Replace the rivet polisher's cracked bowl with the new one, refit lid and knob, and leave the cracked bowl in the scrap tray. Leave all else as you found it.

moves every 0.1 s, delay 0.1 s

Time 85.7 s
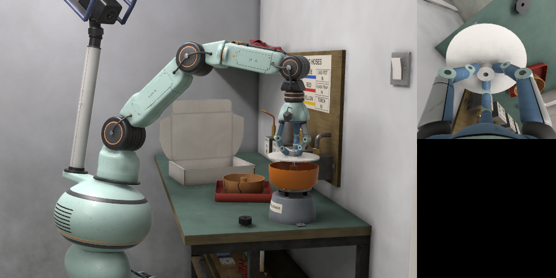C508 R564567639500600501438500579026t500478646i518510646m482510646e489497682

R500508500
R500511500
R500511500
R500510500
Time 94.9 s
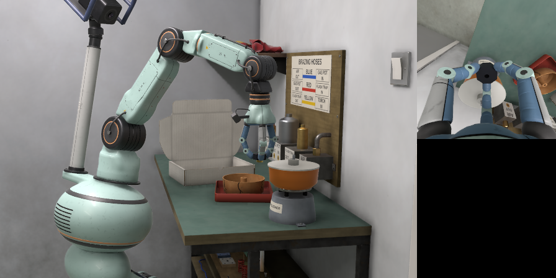C508 R539565625500600500484500599032t500478646i521511646m478513646e476486682

R523491513500482500500
R523492513500481500500t500530483i463480472m537478471
R524493513500481500500t500524488i469484480m531481479
R525494512500482500500t500523489i470485482m529482481
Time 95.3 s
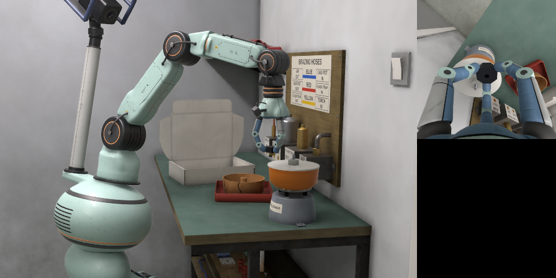C508 R551561631500600499454500589032t500477646i521512646m478513646e480489683

R525495513500481500500
R524496513500481500500m530482480
R522498512500483499500
R520500511500485499500
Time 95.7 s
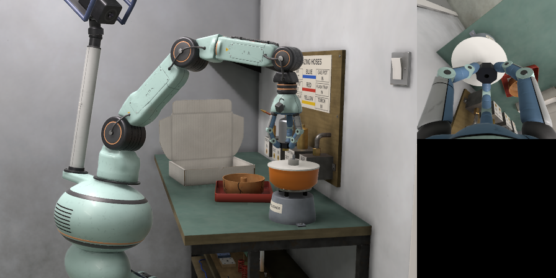C508 R561560637500600499432500573032t500477646i520512646m478513646e486494683

R514503507500489500500
R509504505500493500500
R504503502
hold
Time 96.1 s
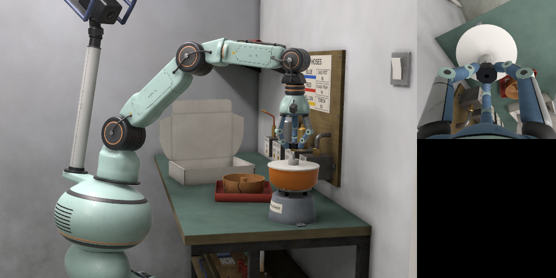C508 R565561638500600499426500567032t500477646i520512646m478513646e489497682

hold
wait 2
R500503499501500500500
R499505498
R499505498
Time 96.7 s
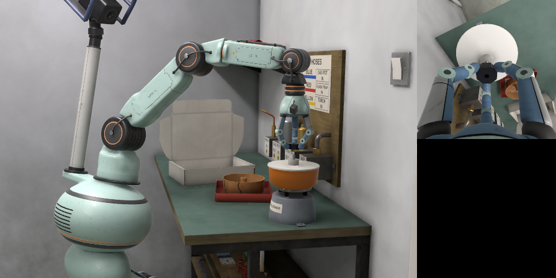C508 R565562638500600500426500567032t500477646i520512646m478513646e489497682

R500504500
R501504500
R500504500
R500502500
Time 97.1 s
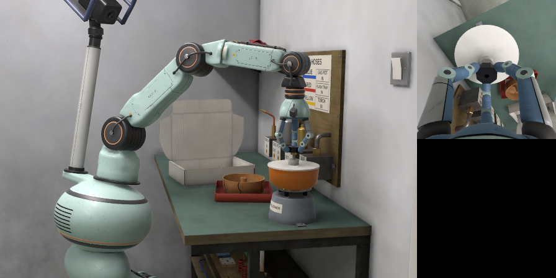C508 R565564638500600500426500567032t500477646i520512646m478513646e489497682

Ri471484482
hold
hold
R500502500
R500504500
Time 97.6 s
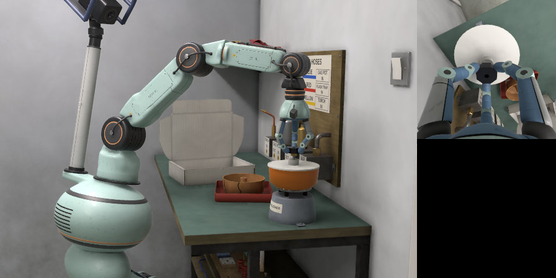C508 R565565638500600500426500567032t500477646i520512646m478513646e490498682

R500504500
R500504500500502500500
R500503499500514500500
R500501499501528500500
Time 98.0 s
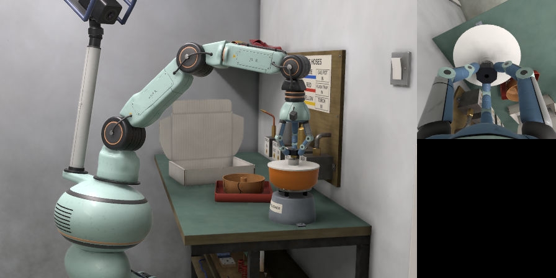C508 R565566638500600500432500573032t500477646i521512646m478513646e490498682

R500501499501541500500t500526486i467483478m534480476
R500501499500550500500t500529484i464481474m537478472
R500501499500554501500t500532481i461479469m539476467
R500501499500556501500
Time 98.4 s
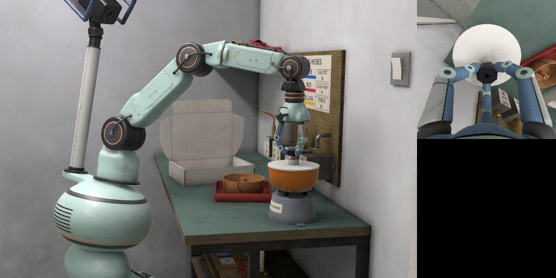C508 R564567638500600500485500599032t500478646i521512646m478513646e490498682

R501500499500556500500
R501500499501555500500m539476468
R501500499501555500500
R501500498500555501500
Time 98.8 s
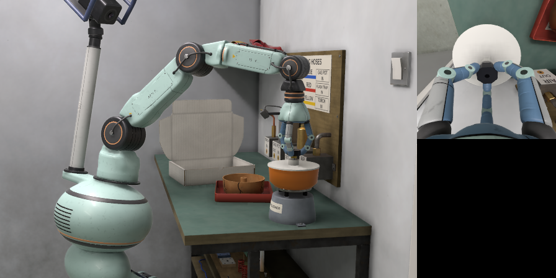C508 R564567638500600501564499577032t500478646i521511646m479514646e489497682

R501500498500555501500
R501500498500555500500i459481469m537475468
R501500498500555500500
R501500498501555500500
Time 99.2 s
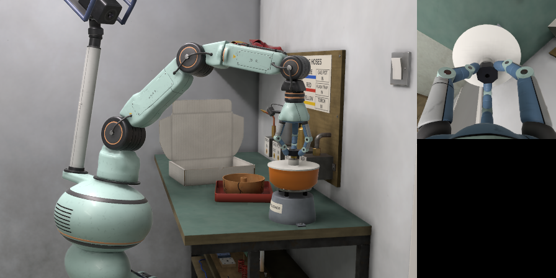C508 R564567638500600500600500505032t500478646i522510646m480514645e490498682

R501500497500556500500
R501500497500555500500
R501500497500555500500i458483469m536474469
R500500496500555500500
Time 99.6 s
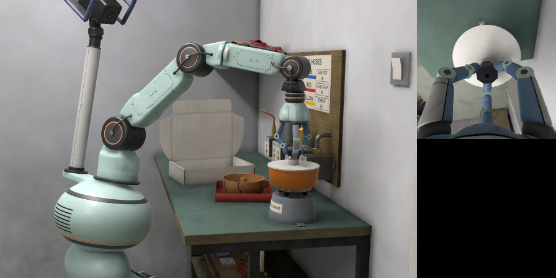C508 R565567639500600501563501422032t500477646i522510646m480513645e490498682

R500500496500556500500
R499500496500555500500
R499500496500555500500
R499500497500556500500
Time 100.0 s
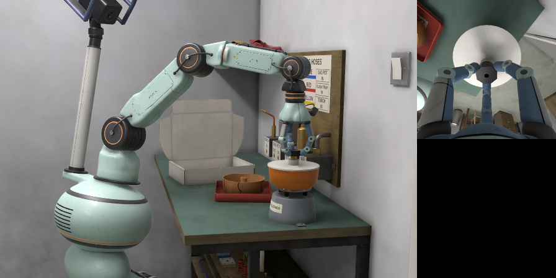C508 R565567639500600501495501400032t500477646i521510646m479513645e490498682

R499500497500556500500
R498500497500555501500
R498500497500555501500
R498500498500556501500
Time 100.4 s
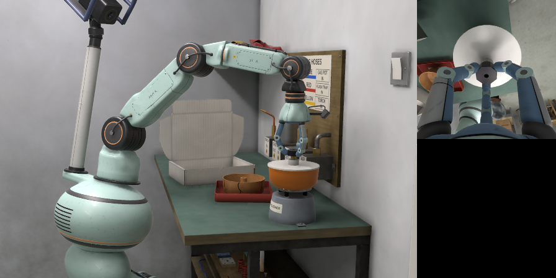C508 R565567638500600501416500446032t500477646i520511646m478512645e490498682

R498500498500555500500
R498500498500554500500i460483471
R498500499500545501500
R499500499500535501500
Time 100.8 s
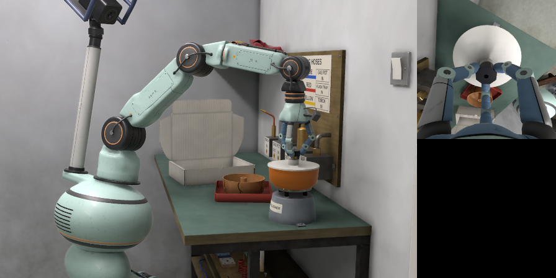C508 R565567638501600500401501513032t500477646i518512646m476511645e490498682

R499500500500520500500i463480472m541479469
Rt500530483i466481475m540480472
Rt499525487i472484482m534484479
Rt499528485i469482478m537482475
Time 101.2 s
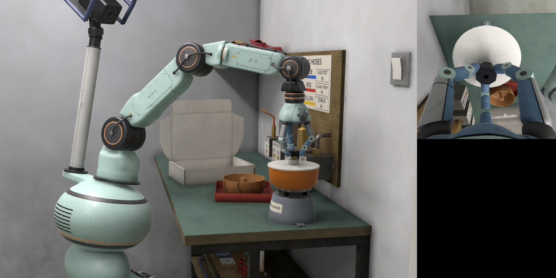C508 R565567638501600500407500537032t500477646i518513646m475511646e489497682

Rt500523489i474485484m531485482
Rt500508497i490494496m512494496
Rt500499500i501501500m499500500
Rt500497500i502502500m498501500
Rt500496500i504503500m497502500
Rt500493500i508504500m496505500
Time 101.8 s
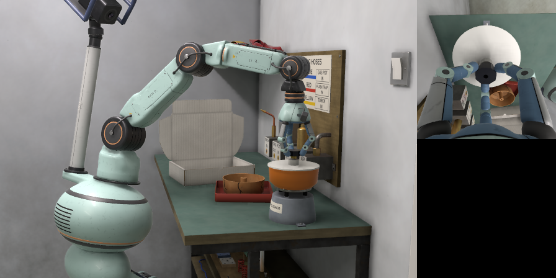C508 R564567638500600500407500537040t500473646i521515646m472512646e489497682

Rt500493500i508502500m496506500
Rt500496500i505501500m500503500
R500500500500498500500t500499500i502500500
R500500500500486500500
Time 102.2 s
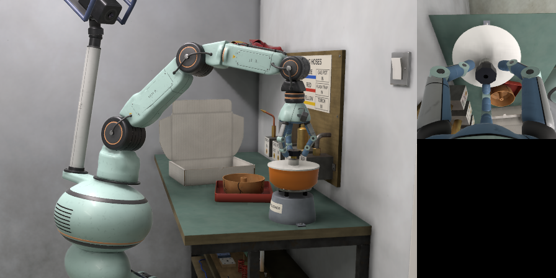C508 R564567638500600500407500536050t500467646i528517646m471517646e490497682

R500500500500472500500
R500500500500460500500
R500500500500450500500
R500500500499445500500
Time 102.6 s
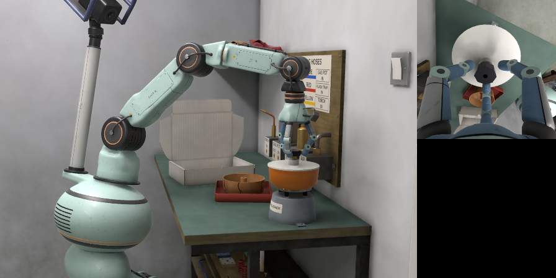C508 R564567638500600501402500478049t500467646i528517646m471516646e490498682

R500500500499446499500
R500499500500445499500
R500499500500445500500
R500500500499444500500
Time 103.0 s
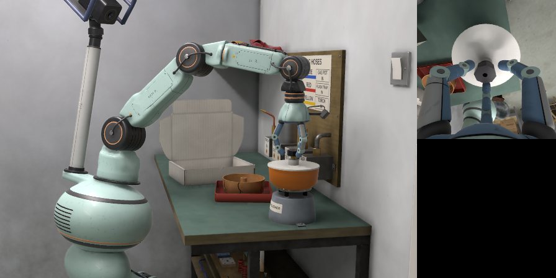C508 R564567638500600501450501414049t500467646i528517646m471516646e490498682

R500500500499444500500
R500500500500445500500
R500500500500446500500
R500500500500445499500
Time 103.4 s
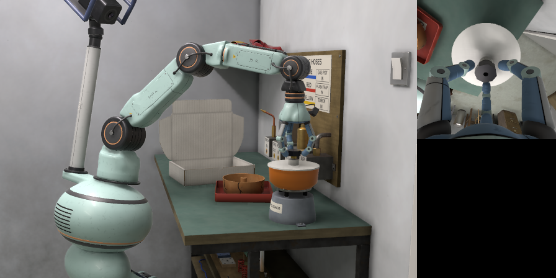C508 R564567638500600500531500405049t500467646i528517646m471516646e490498682

R500500501500445499500
R500500500499446500500
R500500500499446500500
R500500500500445500500
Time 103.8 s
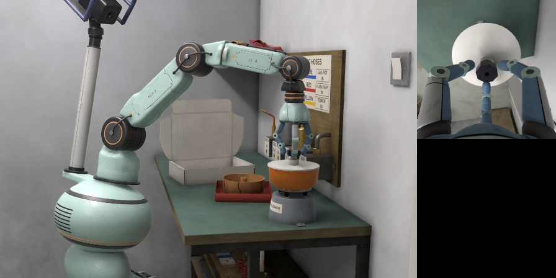C508 R564567638500600500595500469049t500467646i528517646m471516646e489497682

R500500500500445500500
R500500500499445500500
R500500501499445500500
R500499501500445500500
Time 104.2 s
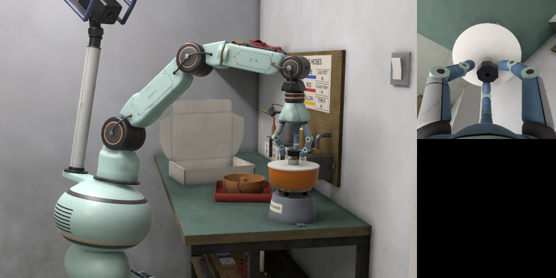C508 R564567638500600500587500549049t500467646i528517646m471516646e490497682

R500500500500445499500
R500500500500444499500
R500500500499445500500
R500500500499446500500
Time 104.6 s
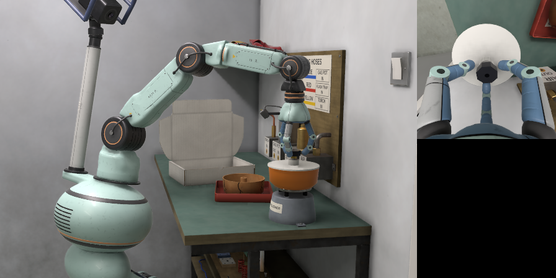C508 R564567638500600501531499595049t500467646i528517646m471516646e490497682

R500500500499445500500
R500499500500444499500
R500500500500447499500
R500500500499455500500
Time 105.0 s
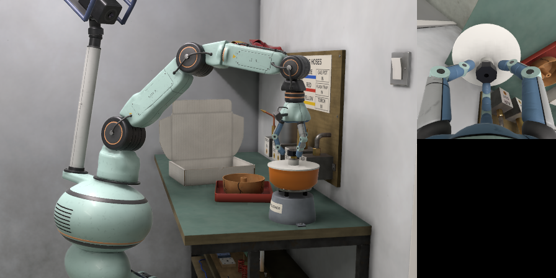C508 R564567638500600501451499587049t500467646i528517646m471516646e489497682

R500500501499465500500
R500500500500481500500
hold
R500500500
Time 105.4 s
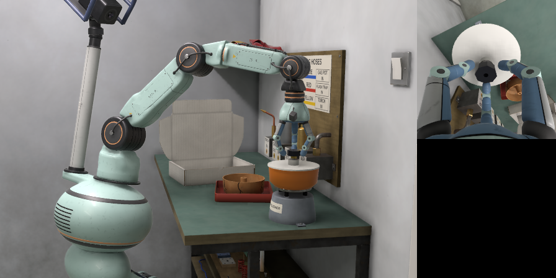C508 R564567638500600500425500567049t500467646i528517646m471516646e490498682

R500500500500500500500
hold
R500500500
Rt500506500i496497500m504498500
Rt500512500i491494500m510495500
Rt500511500i491494500m509495500
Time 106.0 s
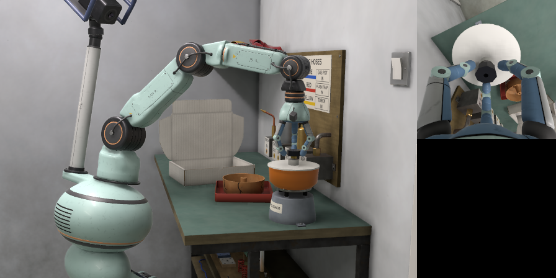C508 R564567638500600500425500567040t500473647i524514646m475515646e490497682

Rt500502500i496497500m505497500
Rt500507497i493496497m507495497
Rt500520490i477487487m523486487
Rt500532482i465479474m536479474
Rt500535479i462477469m539477469
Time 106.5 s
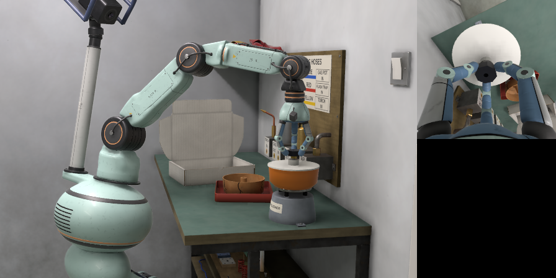C508 R564567638500600501425499567033t500476646i520512646m478513646e490498682

R500499500500502500500t500534480
R500499500500514500500
R499499500500528500500t500533480m537476470
R499499500500541500500
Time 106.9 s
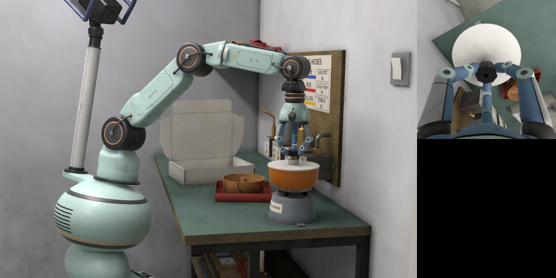C508 R564567638500600500436500577032t500477646i520512646m479514646e490497682

R500499500501551500500
R500499500501555500500
R500499500500555501500
R500499500500555501500
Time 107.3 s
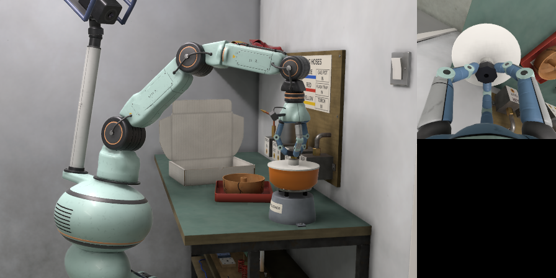C508 R564567638500600501506499600032t500477646i520513646m479514646e490497682

R500499499501555500500
R500499499501555500500
R500499499500556500500
R500499499500555500500m536474470
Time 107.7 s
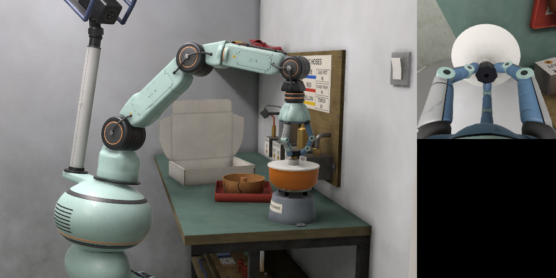C508 R564567639500600501579500562032t500477646i520513646m479514646e489497682

R500499499501554500500
R499499499501554500500
R499499499501556500500
R499499499501556501500
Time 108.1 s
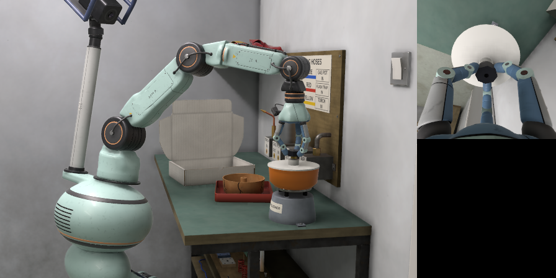C508 R565567639500600500599500484032t500477646i520513646m479514646e489497683

R499499499501554501500
R499499499500555500500
R499499499500556500500
R499499499501555500500
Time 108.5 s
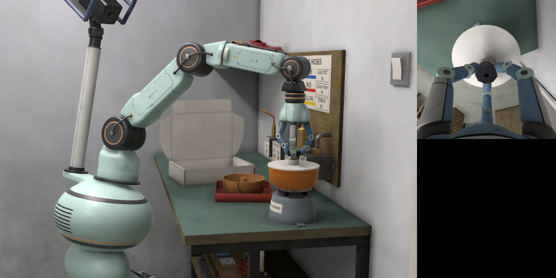C508 R565567639500600500554500416032t500477646i520512646m479514646e490497682

R498499499501555500500
R498499499501554500500
R498499499500555501500
R498499499500555501500
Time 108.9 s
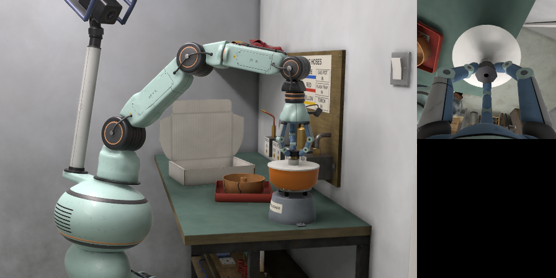C508 R565567638500600501474501403032t500476646i520512646m479513645e490498682

R499499500501556500500
R499499500501555500500m535474471
R499499500500556500500
R499499500500555500500
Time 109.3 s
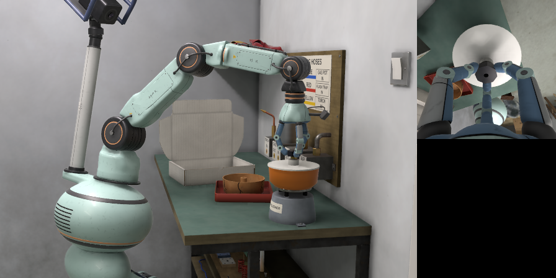C508 R565567638500600501411500455032t500476646i520512646m479513646e490497682

R499499500501553500500
R499499500501545501500
R499499500500535501500
R500499500500520500500i464476470
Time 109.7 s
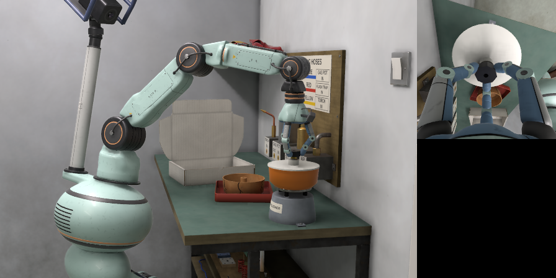C508 R564567638500600501403500526032t500476646i519512646m479513646e490498682

hold
hold
hold
Rt500518492i480486488m520485488
Rt500499500i499500500m501500500
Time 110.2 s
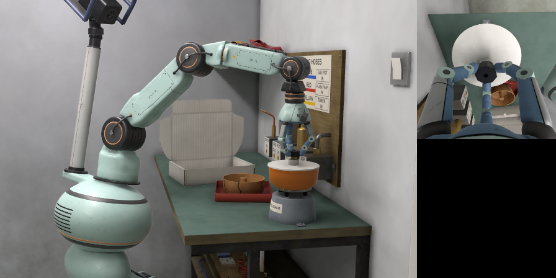C508 R564567638500600501407500537034t500475646i520513646m478513646e490498682

Rt500498500i502501500m498501500
Rt500496500i503502500m497502500
R500500500t500495500i506503500m495502500
Rt500494500i506503500m495502500
Rt500497500m497501500
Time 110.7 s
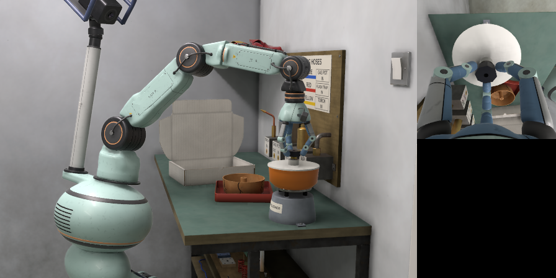C508 R564567638500600501407500537044t500470646i525515646m474515646e490497682

Ri502501500
R500500500500493500500
R500500500500479500500
R500500500499465500500
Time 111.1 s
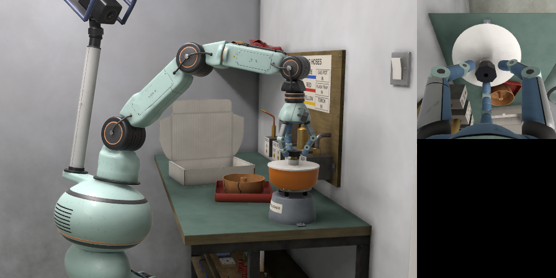C508 R564567638500600501404500529049t500468646i528517646m472516646e490498682

R500500500499453499500
R500500501500448499500
R499500500500446500500
R500500500499445500500
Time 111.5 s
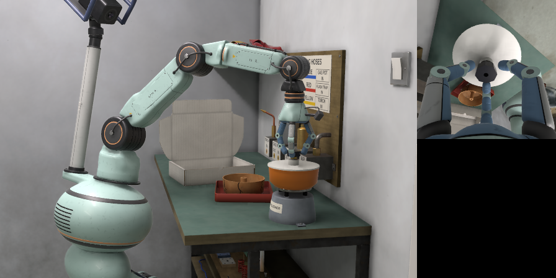C508 R564567638500600501409501459049t500468646i528517646m472516646e489497682

R500500500499446500500
R500500500500445500500
R500500500500444500500
R500500500500445499500
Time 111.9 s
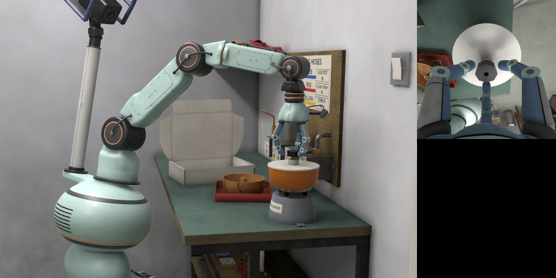C508 R564567638500600501470500405048t500468646i528517646m472516646e490497682

R500500500500446499500
R500500500499446500500
R500500500499445500500
R500500500500444500500
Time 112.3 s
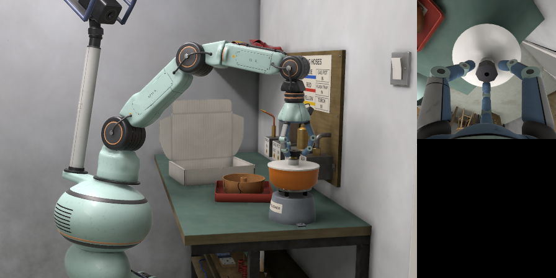C508 R564567638500600500550500413048t500468646i528517646m472516646e489497682

R500500500500446500500
R500500500499445500500
R500500500499444499500
R500500500500446499500
